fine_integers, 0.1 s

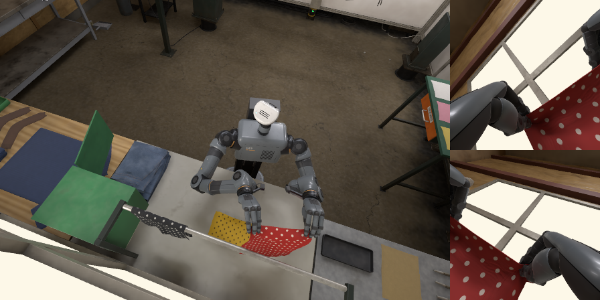R 633 -61 1429, 92 19 -34, 33 7 94, 0, tips 14 43 123, 24 49 125, 6 52 126, -13 48 121. L 627 133 1428, 93 -10 -35, -35 3 -94, 0, tips 14 -40 124, 24 -50 125, 6 -49 125, -13 -48 121. Base. Camera 821 -205 2290, -52 0 -86, -9 100 5
63291,-6059,142946,13281,16361,11505,0,1412,4303,12273,2367,4940,12460,560,5230,12586,-1262,4776,12133,62741,13319,142842,-14109,15540,-10814,0,1399,-4030,12359,2369,-4961,12467,560,-4876,12548,-1260,-4753,12113,0,0,0

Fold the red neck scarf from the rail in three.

63320,-6057,142927,13278,16365,11503,0,2298,8055,10082,2182,2517,11116,560,3689,11743,-1216,4775,12133,62731,13412,142823,-14113,15545,-10817,0,2333,-8027,10082,2173,-2409,11082,560,-3485,11733,-1305,-4744,12115,-399,1,-85
